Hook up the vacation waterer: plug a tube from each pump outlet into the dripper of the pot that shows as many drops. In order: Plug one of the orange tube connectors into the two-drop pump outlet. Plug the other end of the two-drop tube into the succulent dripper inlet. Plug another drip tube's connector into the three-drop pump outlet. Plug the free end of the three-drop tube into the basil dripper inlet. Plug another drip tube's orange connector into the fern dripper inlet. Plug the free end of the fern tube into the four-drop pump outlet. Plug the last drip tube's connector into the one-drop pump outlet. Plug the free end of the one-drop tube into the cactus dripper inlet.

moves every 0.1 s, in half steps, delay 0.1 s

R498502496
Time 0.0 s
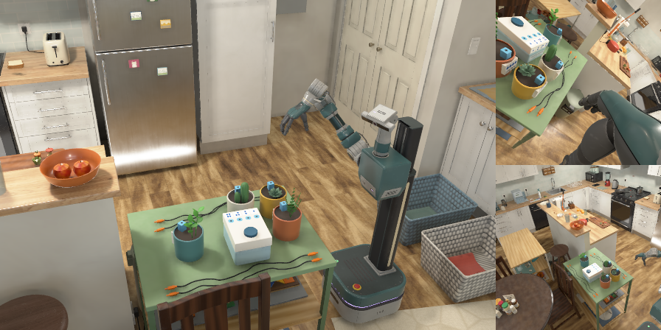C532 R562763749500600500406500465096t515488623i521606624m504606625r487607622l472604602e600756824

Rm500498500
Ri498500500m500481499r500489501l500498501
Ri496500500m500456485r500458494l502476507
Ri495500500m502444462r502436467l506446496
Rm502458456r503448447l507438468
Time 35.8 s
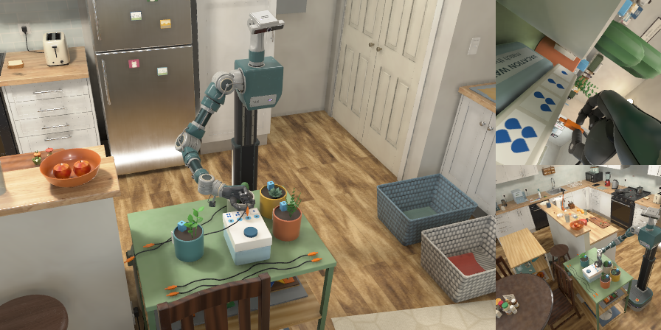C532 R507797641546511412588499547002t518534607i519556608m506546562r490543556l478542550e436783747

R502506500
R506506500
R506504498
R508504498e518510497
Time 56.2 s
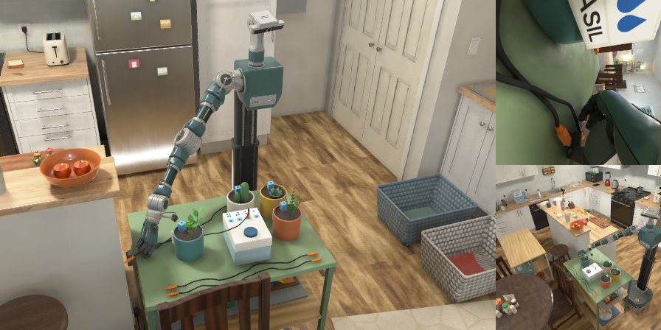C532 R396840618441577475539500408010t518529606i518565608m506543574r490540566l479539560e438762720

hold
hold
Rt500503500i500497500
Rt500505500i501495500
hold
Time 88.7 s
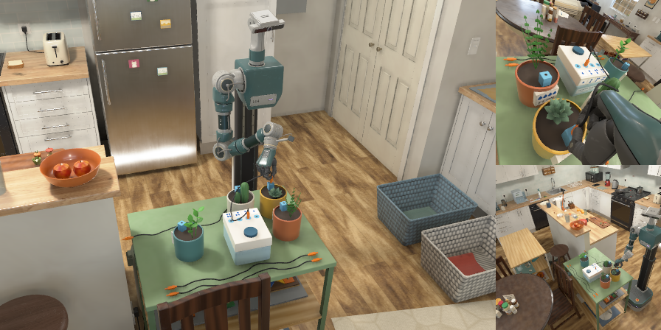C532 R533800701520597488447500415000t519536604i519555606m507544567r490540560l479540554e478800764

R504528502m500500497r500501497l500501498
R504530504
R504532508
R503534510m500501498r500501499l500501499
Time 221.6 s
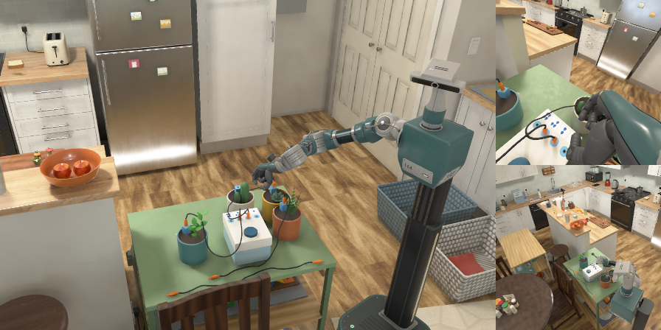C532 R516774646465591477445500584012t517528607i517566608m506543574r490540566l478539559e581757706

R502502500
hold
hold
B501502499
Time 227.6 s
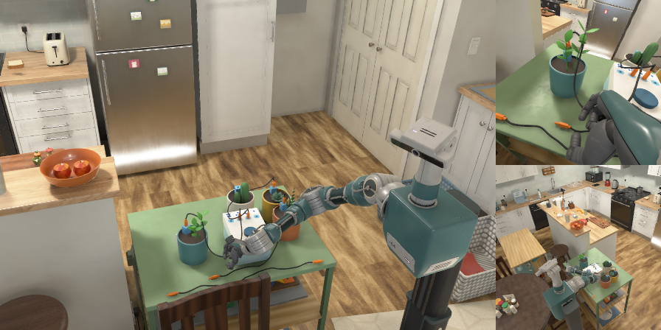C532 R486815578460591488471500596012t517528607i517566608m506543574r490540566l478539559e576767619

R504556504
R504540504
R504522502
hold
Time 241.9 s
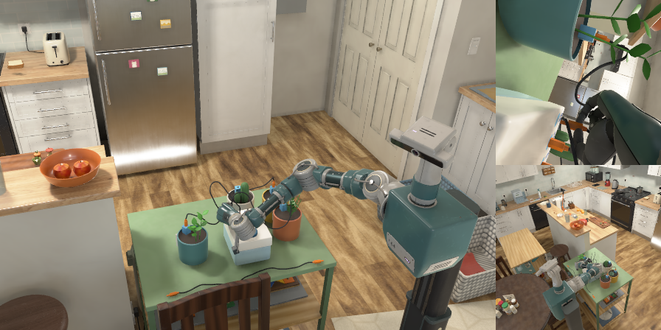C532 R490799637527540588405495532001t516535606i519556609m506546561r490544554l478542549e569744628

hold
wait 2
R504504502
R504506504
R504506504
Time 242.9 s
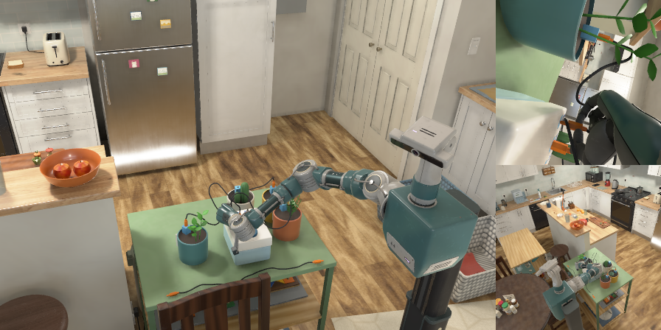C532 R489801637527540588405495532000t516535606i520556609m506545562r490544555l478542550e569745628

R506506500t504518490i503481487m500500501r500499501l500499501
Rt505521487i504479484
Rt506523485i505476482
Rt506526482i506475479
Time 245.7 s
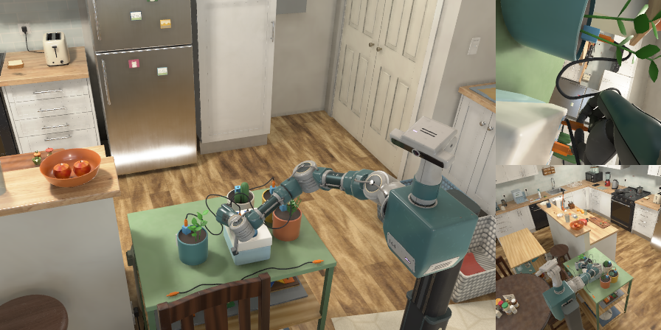C532 R489801637527540588405495532000t515536606i519556609m506545562r490544556l478542551e568745628

hold
hold
hold
hold
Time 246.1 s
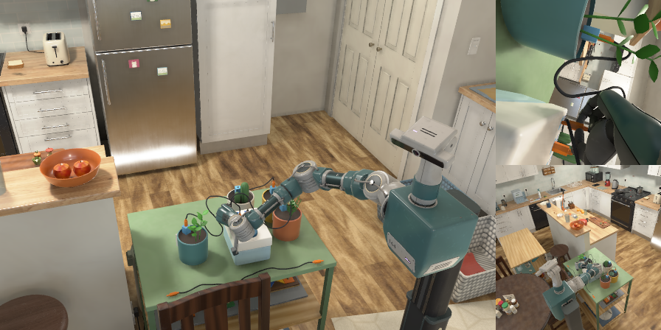C532 R489801637527540588405495532000t515536606i519556609m506545562r490544556l478542551e568745628

hold
hold
R506498500
R506492500
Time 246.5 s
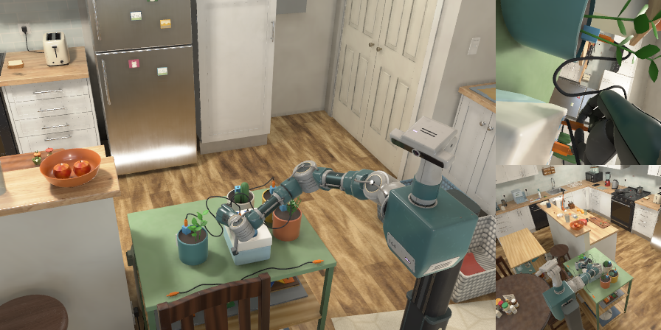C532 R489801637527540588405495531000t515536606i519556609m506545562r490544556l478542551e568745628

R506492502t507527480i507472477
R506494502t506524484i506475481m500500499r500500499l500501499
R506500502t505520487i505478485m500501498r500501498
R506504502t504516491i504482489
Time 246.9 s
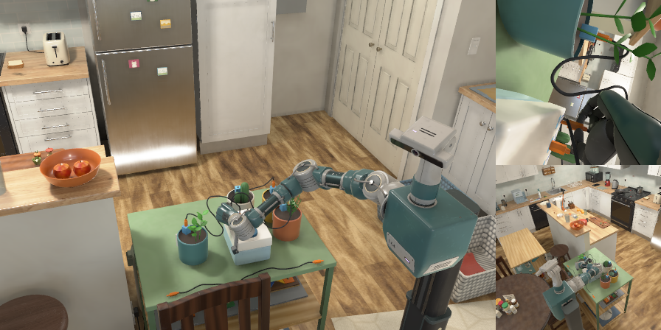C532 R489800638527540588405495532000t516536606i518556609m506546561r490544555l478543550e569745628

R506510500t504515492i504483490
R506510500m500499501r500500501
R504506500
hold
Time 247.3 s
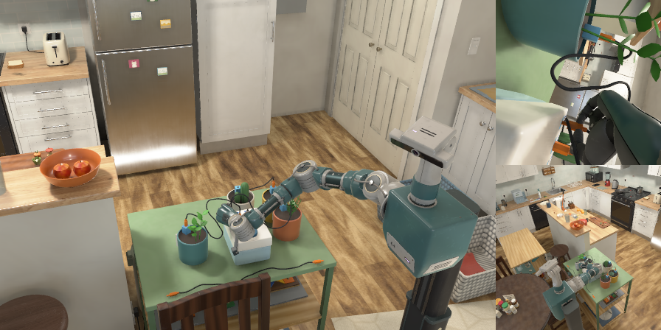C532 R489802638527540588405495532000t516535606i518556609m507545561r490544555l478543550e569745628

Rt504519489i504481487m500500501r500499501l501499501
R506502502t505522486i505479484
Rt505524484i506477481
Rt506527482i506475479
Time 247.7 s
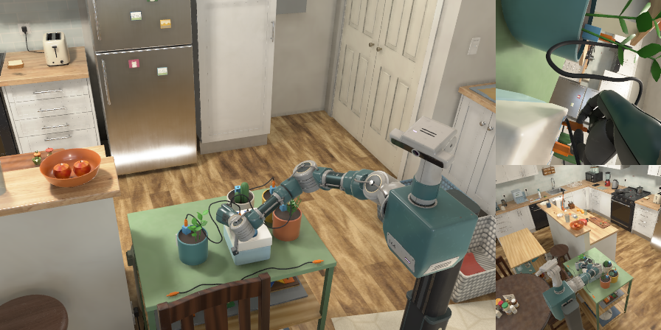C532 R489802638527540588405495532000t515535606i519555609m506545562r490543556l478542551e569745628

R506502500t506529479i507473476
R506504500t507530478i507472475
R504508500
R504510500
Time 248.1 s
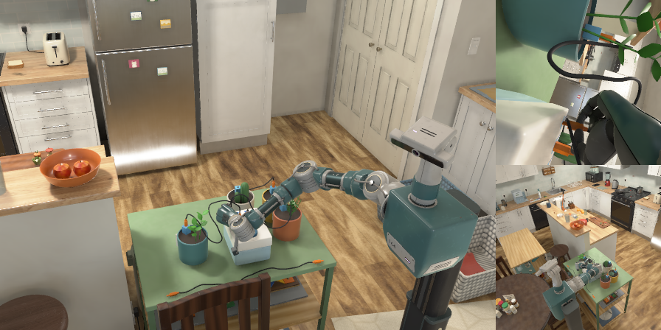C532 R489802638527540588405495532000t515536606i519556609m506545562r490543556l478542551e569745628

R506510500
R506510500e476516471
R506510500
hold
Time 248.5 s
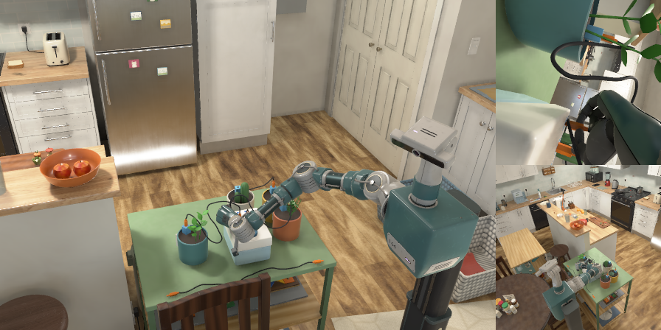C532 R489803638527540588405495532000t514536606i519556609m506545562r490543556l478542551e568745627

hold
R506504502498514504500
R506504502498528508500
R506504502497534510500
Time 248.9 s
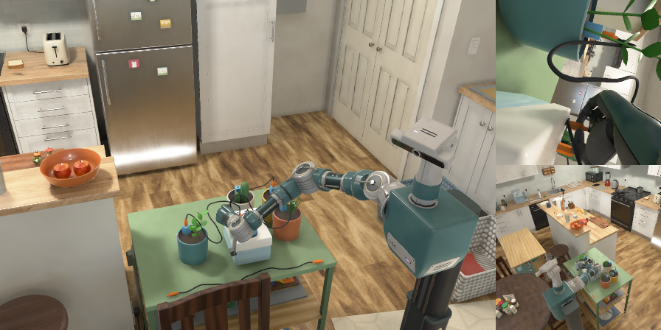C532 R489803638534542584409492541000t514536606i519556609m506545562r490543556l478542551e566747625

R508504500497534510500
R508504500500534506500
R508504500500532502500
R508504500500520500500
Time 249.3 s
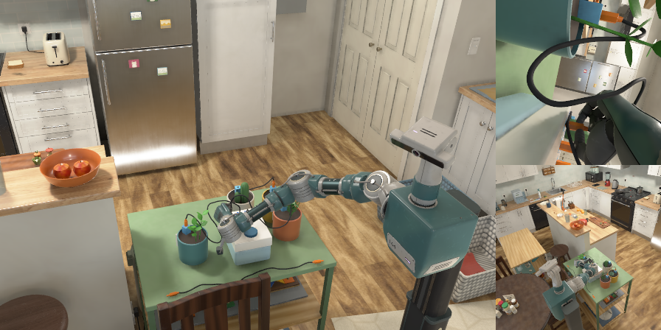C532 R490803638550545574421489560000t514536606i519556609m506545562r490543556l478542551e562750619

hold
hold
hold
hold
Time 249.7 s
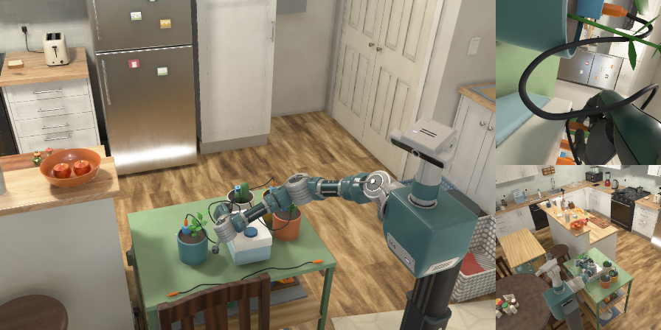C532 R490803638554545571424489564000t514536606i519556609m506545562r490543556l478542551e560752616

hold
hold
hold
hold
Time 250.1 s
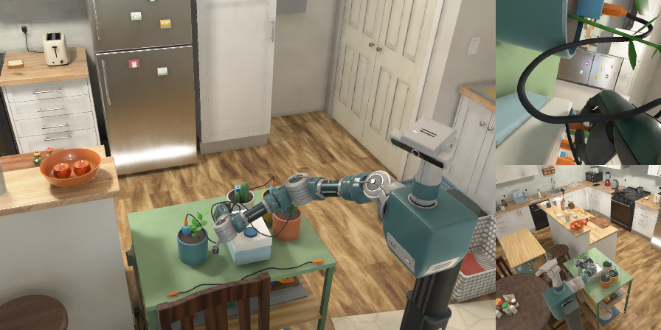C532 R490803638554545571424489564000t514536606i519556609m506545562r490543556l478542551e560752616

hold
hold
R508500500
hold
hold
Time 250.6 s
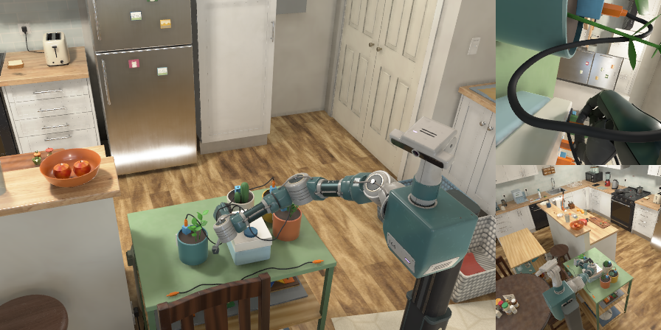C532 R490803638554545571424489564000t514536606i519556609m506545562r490543556l478542551e560751616

hold
hold
R508500500
hold
hold
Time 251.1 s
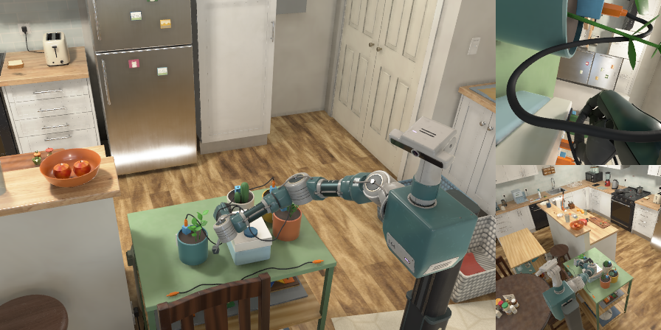C532 R490803638554544571424489564000t514536606i519556609m506545562r490543556l478542551e560751616

hold
Rt508528478i507472476m500500501
R506504500t506520487i504481485m500499504r500499502l501499503
R506504500494500504500t504504498i501497495m500499506r500498506
R506502500488498507500t503495500i499507499m500498508r500496507l500499505
R506502500479498513500t504494500i499508499m500499508r500498507l500499504
R506500502473498519500t503494501i498508500
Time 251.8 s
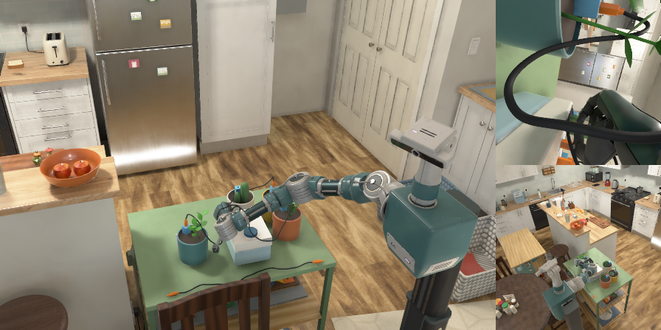C532 R490803638553549570424490564001t515535606i519558607m506544568r490541561l479541554e561751618

R506496502469498520500t502496500i499504500m500500502r500501503l500500502
R508494502469498522500t501497500i500501500m500501502l500500502
R508494500469498522500i500499500m500500501
R508494502469498520500t500499500
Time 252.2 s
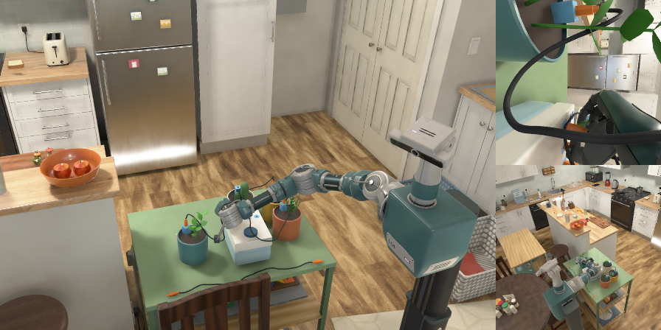C532 R490804638541572556424493565011t519528606i518565607m507544574r490540566l478540558e569745629

R508492504471498520500l501500501
R508492504471500520500t499502500
R510494505469500520500
R508492504469498522500t499502500l500499501
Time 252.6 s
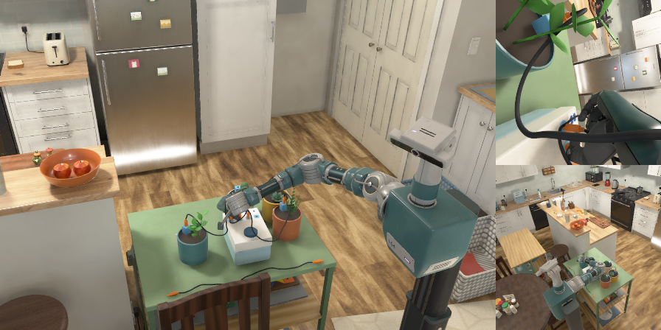C532 R490803638530586541424496565011t518528606i518564607m507543574r490540566l479540559e574739634

R508490504469500522500
R508490504471500520500
R508494504483500513500
hold
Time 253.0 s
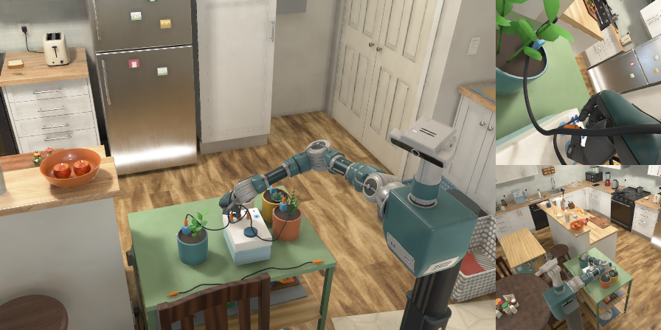C532 R490801637515597518424500565009t517530606i518564607m507543574r490540566l479539560e582727642

hold
hold
hold
R508500496t500496500i500503500
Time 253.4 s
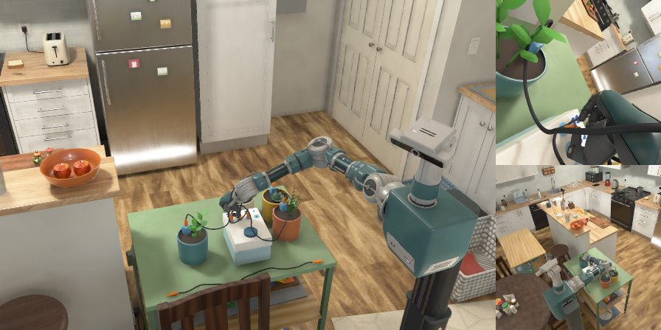C532 R490802637515597517424500565009t517530606i518564607m507543574r490540566l479539560e582727642

R508504492t499493500i499506500
R505514488
R501522486
R499522486
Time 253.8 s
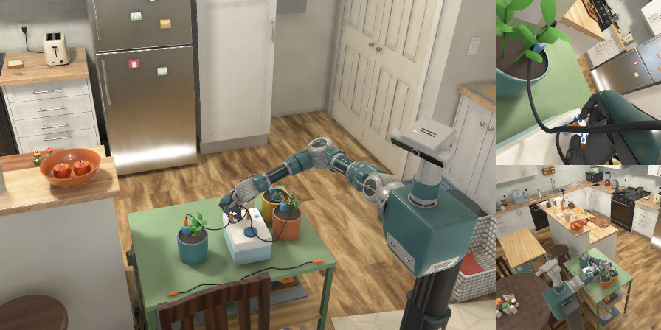C532 R490803635515597518424500565017t517524606i517569607m507543574r490540566l479539560e582729641

R497520488
R495516490498500500500
R491514487t502499500m499500503
R491512487m499500503
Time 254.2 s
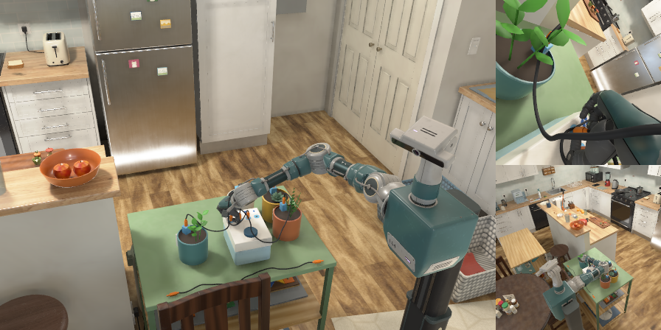C532 R488805634515597517424500565019t516523606i517570607m507544572r490540566l479539560e580733639

R488500493
R496488498
R502476502t500501500
R511470511m501500500e481510485
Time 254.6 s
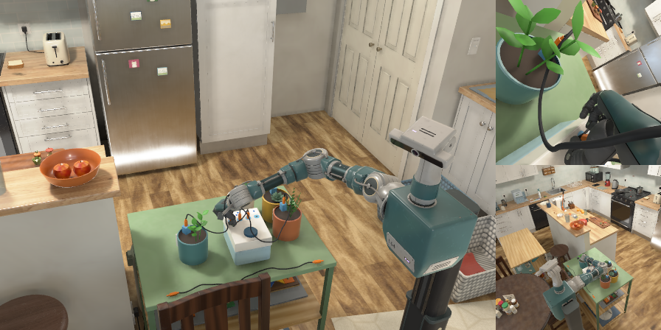C532 R484805631515597517424501565019t518523606i517570607m506544574r490540566l479539560e578736638

R517472515
R523480519t499500500
R525492517
R519498513
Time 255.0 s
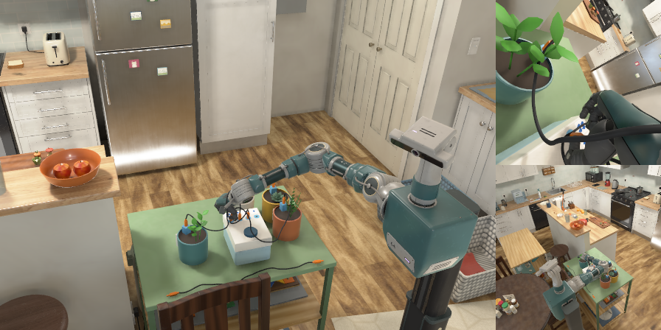C532 R487801634515597517424500565019t517523606i517570607m507544574r490540566l479539560e580729641

hold
hold
hold
hold
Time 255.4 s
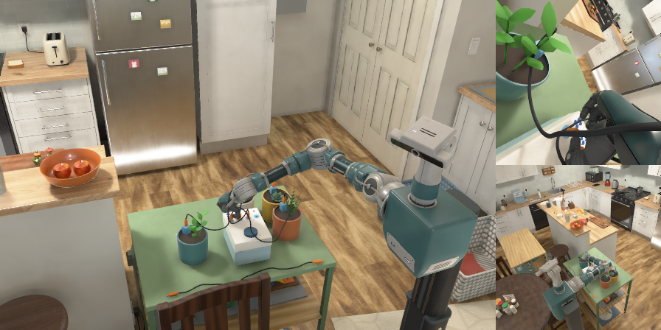C532 R488801635515597517424501565019t517523606i517570607m507544574r490540566l479539560e581729641

R490494499t500503500i500497500
R474490501t501505500i501495500
R471492522
R477494549500500502500i501495500
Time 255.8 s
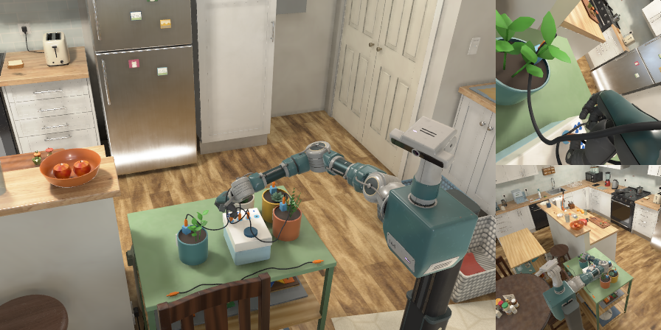C532 R484799635515597517424501565014t517526606i517567608m507544574r490540566l479539560e578733639

R494500576t500502500i500495500
R513508587i500495500
R536514578t500502500i500495500
R551518559t500503500i500495500
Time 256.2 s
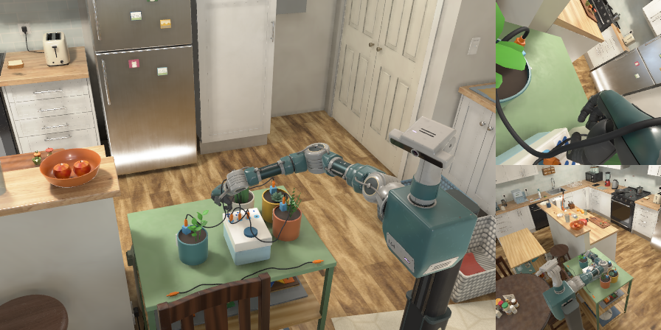C532 R482800651515597517424501565008t517529606i518561608m507544574r490540566l479539560e581729641

R550524537t500504500i500495500
R541530520t500504500i501495500
R526532509t500504500i501495500
R512528505t500503500i501495500
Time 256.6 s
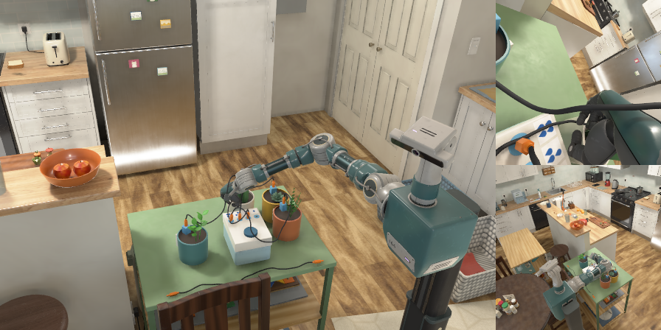C532 R490806658515597517424501565001t517534606i519555608m507544574r490540566l479539560e584724643

R498520498t500503500
R488506491t500503500
R481498487t500504500i500495499
R477496487t500504500
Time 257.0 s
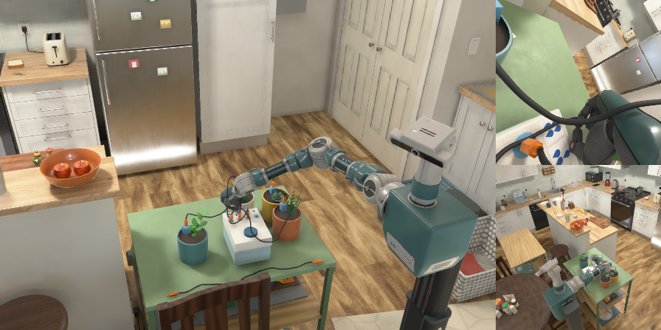C532 R488810656515597517424501565000t518537607i519551608m507544574r490540566l479539560e582730641

R475498487t500505500
R477500487t500505499
R479500489t500506499
R484500491t501506499
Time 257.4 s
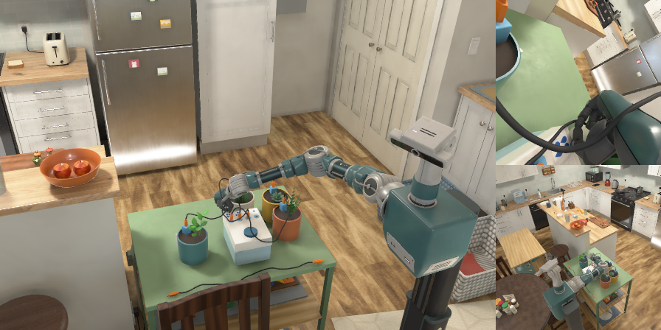C532 R481810653515597517424501565000t517539608i519550609m507544574r490540566l479539560e577737637

R494500494t501506499
R502496498t501507498
R506484500t501504497i501496497
R508470500t501506495i501494495m500500498r500500498l500500498
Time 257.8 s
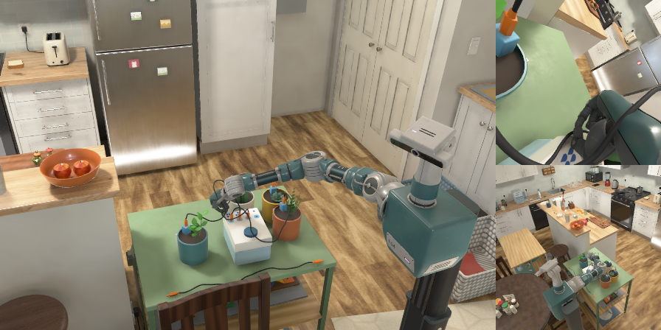C532 R478809652515597517424501564000t517541609i519551609m507544574r490540566l479539560e576739636

R510456493t502509493i502491493m500500497r500500497l501500497
R511450485t502510493i502490493m500500497r500500497
R509466490t501507497i501496497m500500497r500500497l501501497
R508488498t500503498i500499499m500500497r500500497
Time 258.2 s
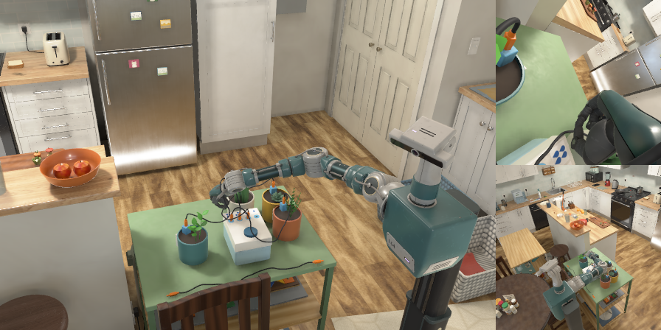C532 R478801650515597517424500564000t517541607i519551608m507544572r490540564l479539557e577735637

Ri500500499m500500497l500501498
Rr500501499
Rt501503498i501498498
R510498499t501502498
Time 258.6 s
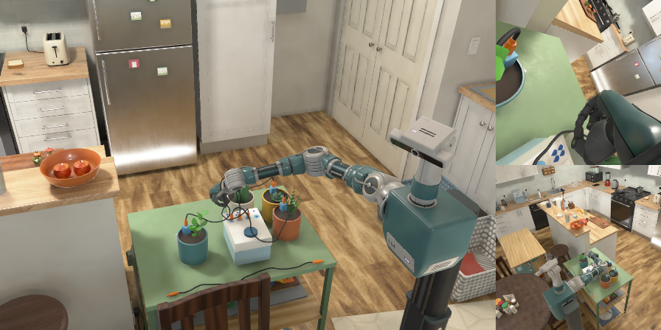C532 R478800649515597517424500565000t517541607i519552608m507544568r490540561l479540555e577734638

R513496479t501498499i500502499m500500501r500500501l500500501
R516496459t500491501i499510500m500500504r500500502l500500502e471526474
R521496443t500486500i499514500m499500506r499501503
R524496435i498512501r500500503l500500502
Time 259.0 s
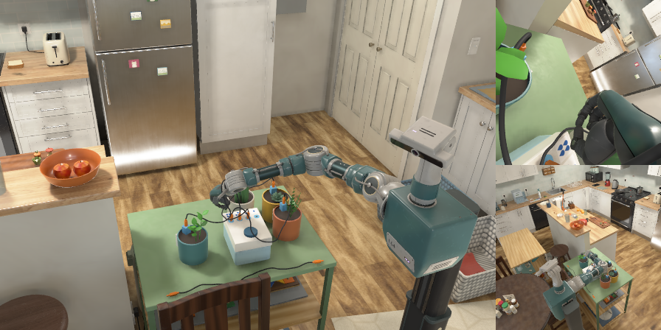C532 R480799643515597517424500565000t517537606i519558607m507543571r490541562l479540556e577733638

R531502444r500500502l500500502
R536506460t500498500i499502500m500500501
R539508490r500499501l500500501
R537506516i500499500r500499501
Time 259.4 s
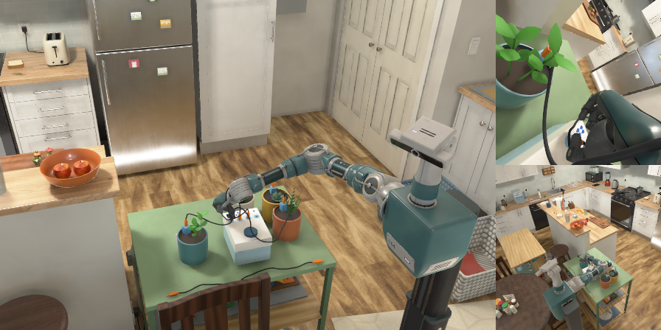C532 R485800632514597517424500565013t517527606i518567608m506544574r490541565l478540558e578732639

R531506524l500499501
R523504521t500501500r500500501
R515500513
hold
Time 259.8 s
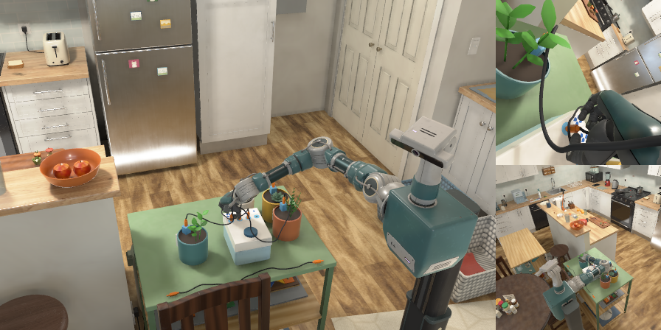C532 R490801635515597517424500565013t517527606i518566608m506543574r490540566l478539559e582727642

Rt500501500l501500500
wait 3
Rt499500500
R506500504
hold
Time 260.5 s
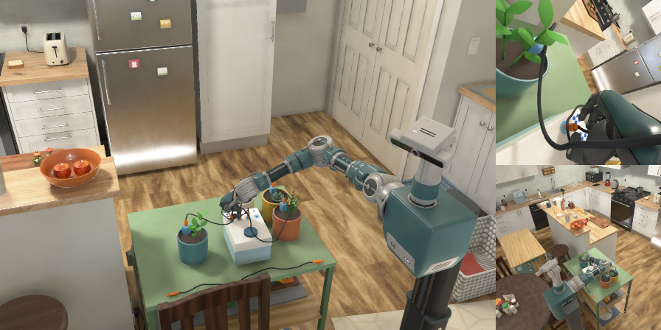C532 R490801636515597517424501565011t518529606i518566608m506543574r490540566l479539559e582726642

hold
R506498502t499500500
hold
Rt499505500i500495500
R510500507t500505500
Ri500495500
Ri501494500
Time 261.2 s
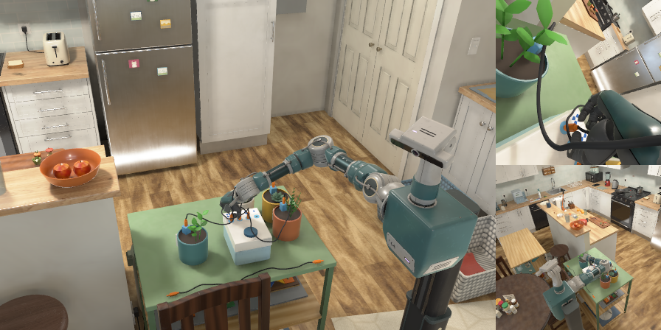C532 R491801636515597517424501565007t517532606i518563608m506543574r490540566l479539559e582726642

Ri501494500
Rt500501500i501494500
R506498504t499502500i500494499
Rt499503500i500499499
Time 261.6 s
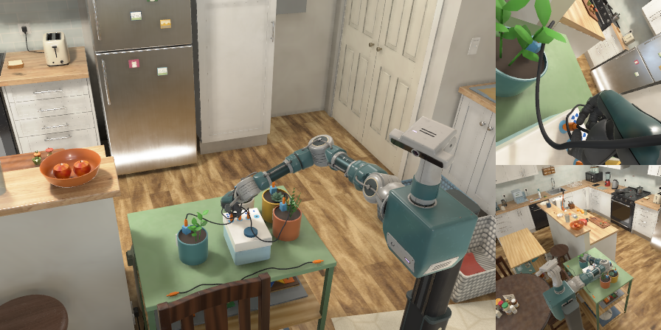C532 R491801636515597517424501565001t518534606i519556609m506543574r490540566l479539559e582725642

Rt499504500
R506502502t500504500
R506508502t500504500
R504512502
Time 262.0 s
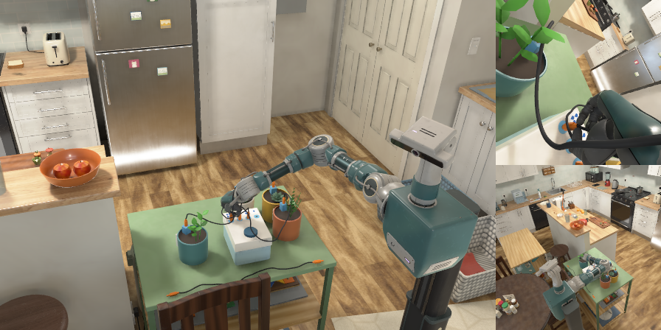C532 R491801637515597517424500565000t518537607i519556608m506544574r490540566l479539559e582726642

R506516502t500504500
R506520502t500506496i501494497m500500499r500500499l500500499
R508524502t500504497i501495498m500500497r500500497l500500498
R508528504t500503498i500496499
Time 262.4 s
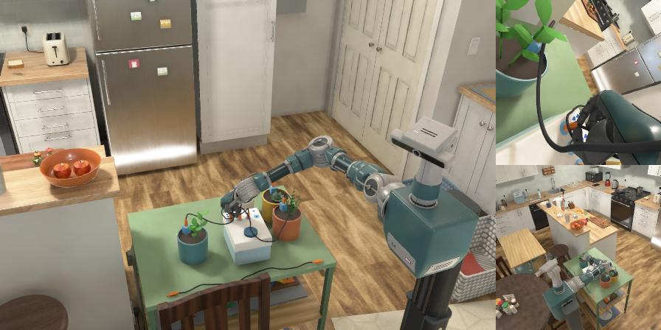C532 R490802636514598517424500565000t518538606i519557607m506544574r490540566l479539559e582727642

R510532505m500500498
R510532503
R512534501
R512536501t501505500i501496501m500500498r500501498l500501499
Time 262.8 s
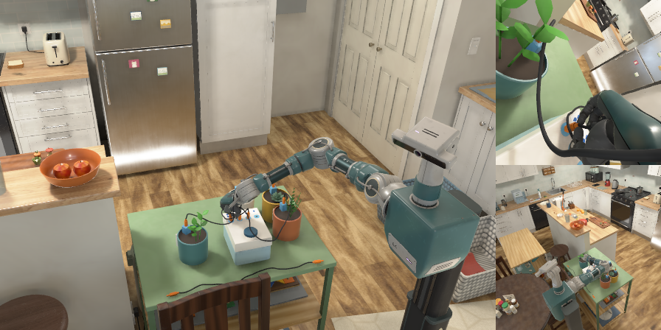C532 R490803637513598517424499565000t518537604i519556605m506544571r490540563l479539557e582728641

R512538501
Rt501506499i501495500l500501498
hold
Rt501508499i500494500m500500499r500500499
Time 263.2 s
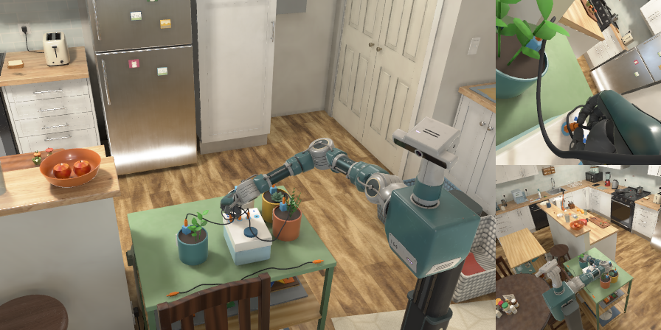C532 R490804637513598517424499565000t517537604i519555605m506544569r490541561l478540555e582729641

Rt501509498i500493499
R512522501t501507499i500495500
R514506501t501500502i500502502m500500502r500500502l500500501
R514496501t500492503i498510503m500499504r500498503l500500502
R514492501t500490501i498513502m500500505r500498503
R512488501t500487502i498513502m500500503r500499503l500500502
